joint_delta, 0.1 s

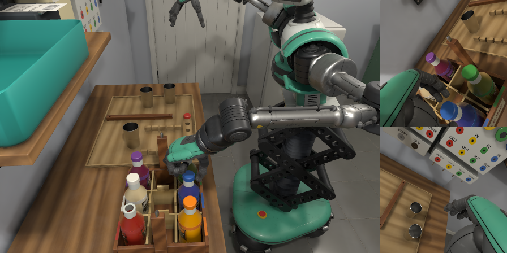R joints 126 25 -76 100 -99 100 -107, 484 -3 371, 0 0 -100, 100 0 0, 96, tips 15 -12 123, 21 106 124, 4 106 125, -13 107 122, -28 104 102. L joints 88 113 -74 95 117 -63 -38, 382 580 176, -1 0 -100, -96 29 1, 41, tips 15 -19 124, 23 -74 125, 6 -74 125, -10 -40 66, -21 -39 59. Torso joints 192. Base. Camera 299 1026 641, 14 -80 -58, -99 -17 0

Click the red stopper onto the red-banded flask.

L500499522504494483516499t500500500m500499500r500500500l500500499 B500500500
